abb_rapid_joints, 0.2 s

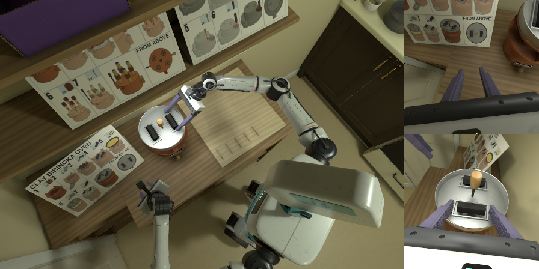R joints 86 34 -78 70 -68 56 -39, 648 -60 210, 30 70 -65, 92 -39 0, 96. L joints 88 57 -77 111 -111 82 54, 551 261 188, 50 -1 -87, 0 -100 1, 42. Torso joints 383. Base. Camera 293 207 1229, 18 -26 -95, -82 -57 0
T_ROB_R: MoveAbsJ [85.5,34.0,-78.2,70.4,-67.8,55.9,-38.9], vmax, fine, tool0;
T_ROB_R: g_MoveTo 96.1;
T_ROB_L: MoveAbsJ [87.7,57.2,-77.1,111.5,-111.1,82.5,54.1], vmax, fine, tool0;
T_ROB_L: g_MoveTo 41.8;
Set_torso [383.5];
Set_base [0.0,0.0,0.0];

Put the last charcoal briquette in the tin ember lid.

T_ROB_R: MoveAbsJ [86.6,37.0,-77.8,73.5,-67.7,56.8,-37.3], vmax, fine, tool0;
T_ROB_L: MoveAbsJ [87.8,57.2,-77.1,111.6,-111.1,82.5,54.1], vmax, fine, tool0;
